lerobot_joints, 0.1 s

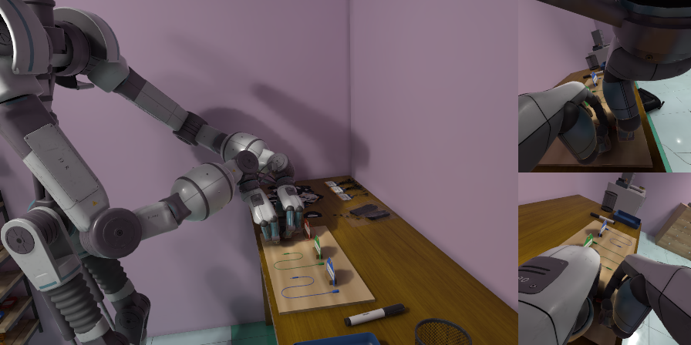R joints 29 1 -50 89 -16 -110 124, 568 65 11, 18 14 -97, 21 -97 -10, 0, tips 23 48 134, 27 66 136, 9 56 79. L joints 42 39 -58 83 97 -44 -45, 606 76 11, -15 -31 -94, -48 85 -21, 0, tips 24 -50 132, 31 -65 137, 9 -56 79. Torso joints 563. Base. Camera 622 -949 535, -8 96 -28, 99 6 -8
{"right_j1.pos": 28.8, "right_j2.pos": 1.4, "right_j3.pos": -50.3, "right_j4.pos": 88.7, "right_j5.pos": -15.9, "right_j6.pos": -110.5, "right_j7.pos": 124.5, "right_grip.pos": 0, "right_thumb_x.pos": 23.3, "right_thumb_y.pos": 47.5, "right_thumb_z.pos": 133.6, "right_index_x.pos": 27.4, "right_index_y.pos": 66.4, "right_index_z.pos": 136.1, "right_middle_x.pos": 8.6, "right_middle_y.pos": 55.6, "right_middle_z.pos": 78.9, "left_j1.pos": 42.2, "left_j2.pos": 38.5, "left_j3.pos": -58.3, "left_j4.pos": 82.8, "left_j5.pos": 97.3, "left_j6.pos": -44.1, "left_j7.pos": -45.3, "left_grip.pos": 0, "left_thumb_x.pos": 24.3, "left_thumb_y.pos": -50.2, "left_thumb_z.pos": 132.3, "left_index_x.pos": 30.9, "left_index_y.pos": -65.1, "left_index_z.pos": 136.6, "left_middle_x.pos": 9.0, "left_middle_y.pos": -56.4, "left_middle_z.pos": 78.8, "t1.pos": 563.4, "forward.pos": 0.0, "left.pos": 0.0, "turn_left.pos": 0.0}

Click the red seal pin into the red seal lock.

{"right_j1.pos": 28.9, "right_j2.pos": 1.4, "right_j3.pos": -50.2, "right_j4.pos": 88.5, "right_j5.pos": -15.8, "right_j6.pos": -110.4, "right_j7.pos": 124.5, "right_grip.pos": 0, "right_thumb_x.pos": 27.3, "right_thumb_y.pos": 66.5, "right_thumb_z.pos": 122.6, "right_index_x.pos": 31.4, "right_index_y.pos": 49.4, "right_index_z.pos": 124.2, "right_middle_x.pos": 8.6, "right_middle_y.pos": 55.6, "right_middle_z.pos": 78.7, "left_j1.pos": 42.1, "left_j2.pos": 38.6, "left_j3.pos": -58.4, "left_j4.pos": 83.0, "left_j5.pos": 97.2, "left_j6.pos": -44.1, "left_j7.pos": -45.1, "left_grip.pos": 0, "left_thumb_x.pos": 27.3, "left_thumb_y.pos": -65.2, "left_thumb_z.pos": 123.3, "left_index_x.pos": 31.9, "left_index_y.pos": -47.1, "left_index_z.pos": 122.6, "left_middle_x.pos": 9.0, "left_middle_y.pos": -56.4, "left_middle_z.pos": 78.7, "t1.pos": 563.3, "forward.pos": 0.0, "left.pos": -0.2, "turn_left.pos": 0.0}
